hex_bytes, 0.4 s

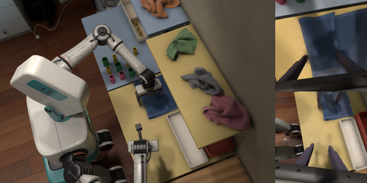R -75 1376 444, 4 93 37, 100 -4 -1, 54. L -58 1498 738, 0 100 0, 94 0 34, 109. Base. Camera 1515, -8 88 47, 100 9 0

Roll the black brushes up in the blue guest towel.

8008008008008008009488057B9800800800800311800800800
